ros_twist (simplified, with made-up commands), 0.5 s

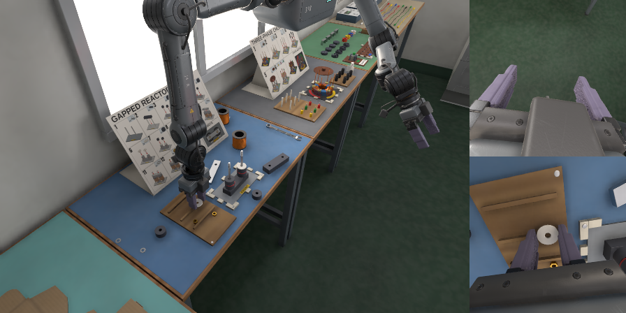R 103 -625 29, 0 0 -100, -14 99 0, 33. L 563 0 175, 71 0 -71, 0 -100 0, 94. Base. Camera 647 -1016 799, -52 54 -66, 73 68 -1

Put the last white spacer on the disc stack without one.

right_twist: {linear: {x: 0.002, y: 0.005, z: 0.088}, angular: {x: 0.00, y: 0.00, z: 0.02}}
right_gripper: {position: 0.031}
left_twist: {linear: {x: 0.000, y: 0.000, z: 0.000}, angular: {x: 0.00, y: 0.00, z: 0.00}}
left_gripper: {position: 0.094}
cmd_vel: {linear: {x: 0.000, y: 0.000}, angular: {z: 0.000}}
